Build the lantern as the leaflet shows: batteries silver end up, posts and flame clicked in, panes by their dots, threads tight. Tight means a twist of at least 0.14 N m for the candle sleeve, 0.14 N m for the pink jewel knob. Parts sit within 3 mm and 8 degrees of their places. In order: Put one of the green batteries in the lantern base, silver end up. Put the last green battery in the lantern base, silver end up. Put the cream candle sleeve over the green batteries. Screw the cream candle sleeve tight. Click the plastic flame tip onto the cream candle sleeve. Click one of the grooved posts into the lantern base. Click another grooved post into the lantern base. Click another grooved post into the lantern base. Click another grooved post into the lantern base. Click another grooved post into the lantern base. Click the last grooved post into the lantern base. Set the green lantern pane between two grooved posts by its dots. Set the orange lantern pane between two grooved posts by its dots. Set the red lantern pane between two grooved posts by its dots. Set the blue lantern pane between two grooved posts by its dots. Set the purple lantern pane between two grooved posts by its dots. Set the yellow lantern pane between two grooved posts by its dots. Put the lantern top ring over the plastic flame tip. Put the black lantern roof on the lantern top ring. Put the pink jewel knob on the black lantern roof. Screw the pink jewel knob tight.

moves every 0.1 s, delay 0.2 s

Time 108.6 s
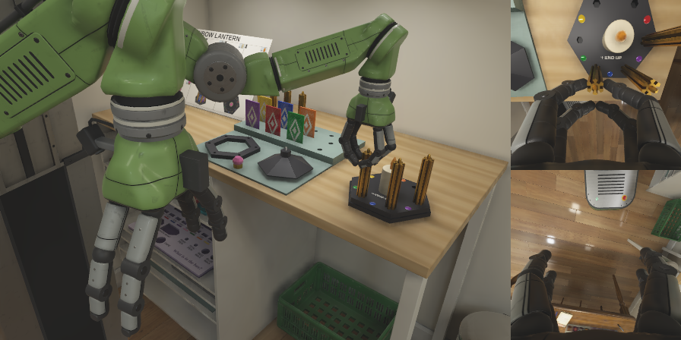C529 R476573329500600500545500589126t518426647i518574647m482574647r482426647e407538348 L558598443501600502572501430021t519517644i518481645m482492642r482508642e482549438

Lt500498500
hold
Lt500497500
hold
L499493500t500497500
L499482500
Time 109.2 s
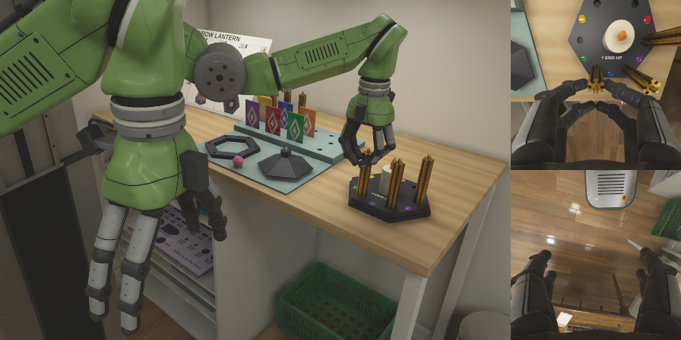C529 R476573329500600500545500589126t518426647i518574647m482574647r482426647e407538348 L558598443501600502572501430019t519517645i518481646m482492642r482508642e482549438

L498468501
L498455502499500500500t500497499
L497453513499497500500t500502500i500499500m500493502r500507502
L495461530500491500500t500505501m500490503r500510503
